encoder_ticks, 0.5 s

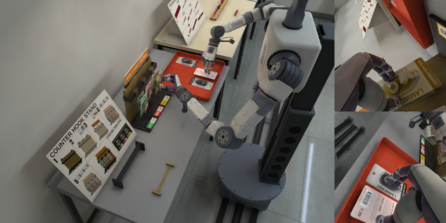R joints -5 71 -21 115 93 -51 -59, 364 -295 75, 0 0 -100, 27 96 1, 63, tips 15 7 124, 24 86 125, 6 86 125, -10 41 66, -22 39 60. L joints 29 23 -58 89 -22 -1 -30, 615 -36 143, 98 -21 -6, 21 98 2, 37, tips 15 -22 124, 23 -74 125, 6 -74 125, -10 -43 56, -22 -42 51. Torso joints 738. Base. Camera 343 1162 1182, 14 -68 -72, -98 -19 0
1989,2855,1807,3351,3107,1465,1380,63,15,7,124,24,86,125,6,86,125,-10,41,66,-22,39,60,2381,2314,1390,3056,1801,2036,1706,37,15,-22,124,23,-74,125,6,-74,125,-10,-43,56,-22,-42,51,738,0,0,2048

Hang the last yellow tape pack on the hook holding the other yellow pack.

2008,2800,1770,3291,3084,1443,1315,63,15,7,124,23,85,125,6,86,125,-10,41,66,-21,39,60,2381,2314,1390,3057,1802,2035,1706,41,15,-18,124,23,-77,125,6,-77,125,-10,-42,57,-22,-42,51,738,0,0,2048
